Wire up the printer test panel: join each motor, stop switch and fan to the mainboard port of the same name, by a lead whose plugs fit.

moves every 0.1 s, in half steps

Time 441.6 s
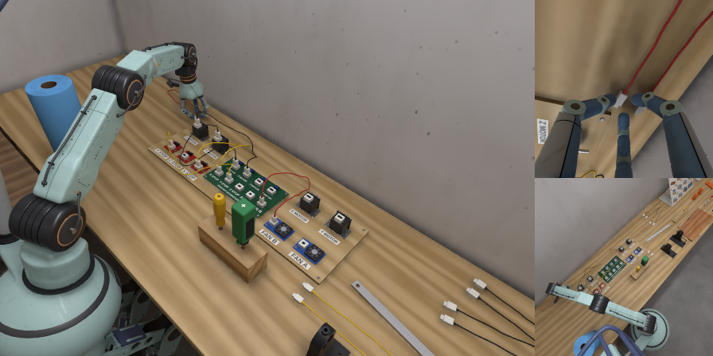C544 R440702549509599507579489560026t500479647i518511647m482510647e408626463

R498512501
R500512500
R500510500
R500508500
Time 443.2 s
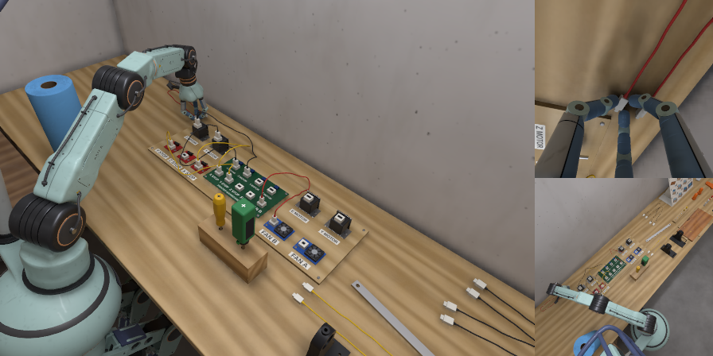C544 R440704549509599507579489560017t500483647i514508648m486509647e408627463

Rt500501499i497498498m502498499
Rt500505497i493495495m506496496
Rt500510495i489493493m509494493
Rt500512495i489493494m511493493
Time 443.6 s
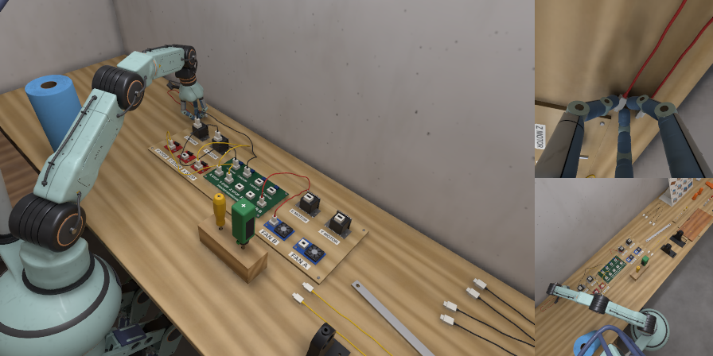C544 R440704549509599507579489560009t500484646i509507645m491507645e408627463

R500502500t500510496i491494495
Rt500506498i496495498m504495498
Rt500503499i499496499m501496499
hold
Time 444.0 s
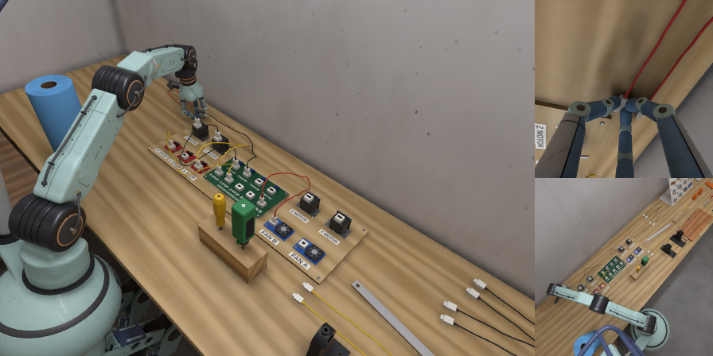C544 R440704549509599507579489560007t500486646i507507645m493507644e408627463

hold
hold
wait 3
R500478496504502498500
R498450490506506499500
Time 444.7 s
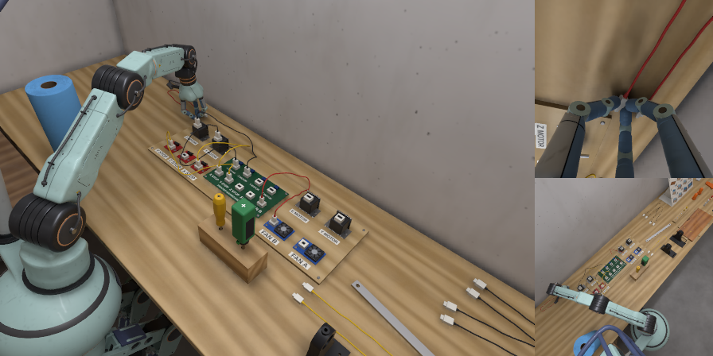C544 R440702548509599507579488560007t500486646i507507645m493507645e408625462

R493422475508512498500
R490408459510518498500
R486402447512520497500
R486404441514520498500
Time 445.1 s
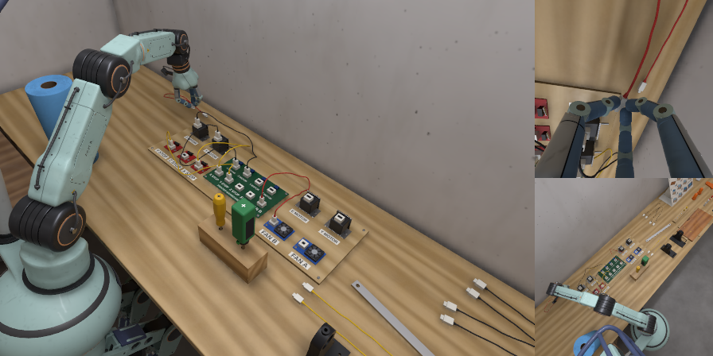C544 R438684541512598514585482549007t500486646i507507645m493507645e404608450

R483414435513518499500
R482422427511518499500
R478442415507520501500
R475464404505520502500
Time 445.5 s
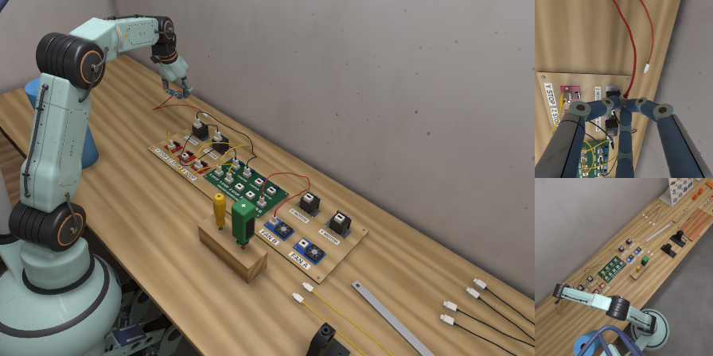C544 R434667525515597521591478534007t500486646i507507645m493507645e399592430

R474484397502520504500
R475494393500520504500
R473500394502520504500
R473502394502522504500
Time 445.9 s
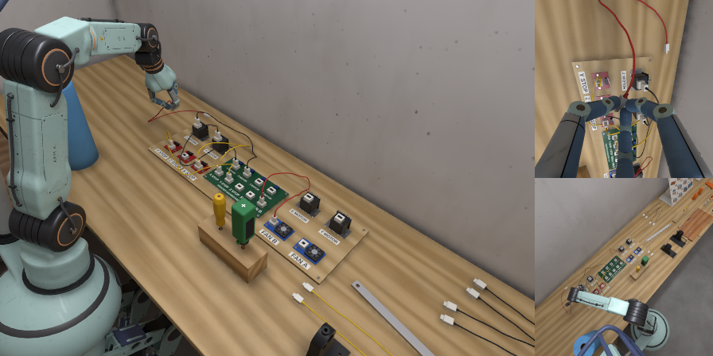C544 R429665502517596521596479520007t500486646i507507645m493507645e393583408

R472502392503522503500
R474504395505520502500
R474514395503522503500
R475528399502522504500
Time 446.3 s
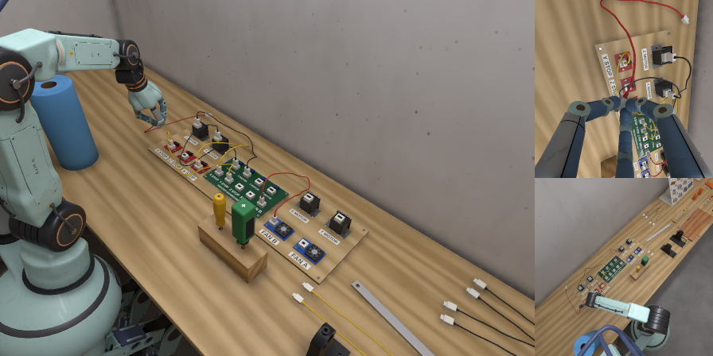C544 R423666479519596523598480503007t500486646i507507645m493507645e386579386

R478550411496522506500
R480568423490522507500
R482582433486522509500
R486590441485522509500
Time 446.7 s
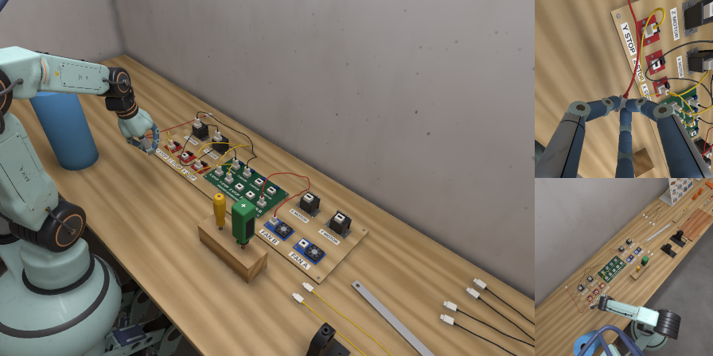C544 R419680461517597515598484488007t500486646i507507645m493507645e382579379

R490596454481522511500
R493598470476520511500
R496580486482512508500
R497558495491504504500
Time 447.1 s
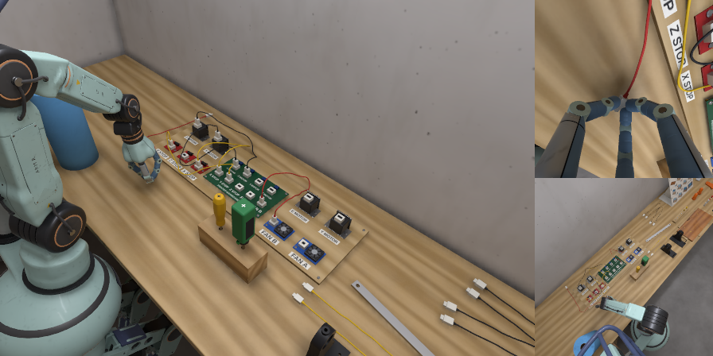C544 R417700453511599499597489476007t500486646i507507645m493507645e387580393

R499528498
hold
R500502500
hold
hold
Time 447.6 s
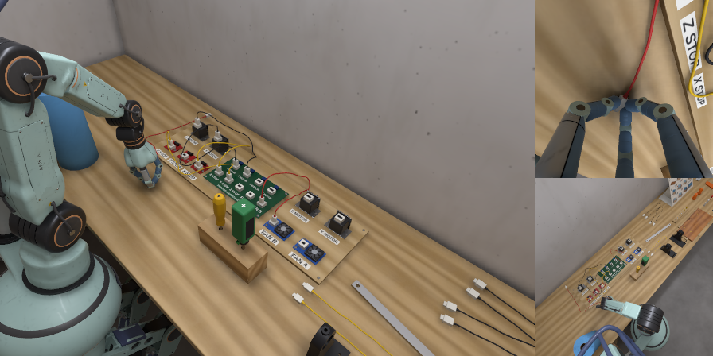C544 R417703453511599498597489476007t500486646i507507645m493507644e389580396

R500506500
R500508500
R500500500
hold
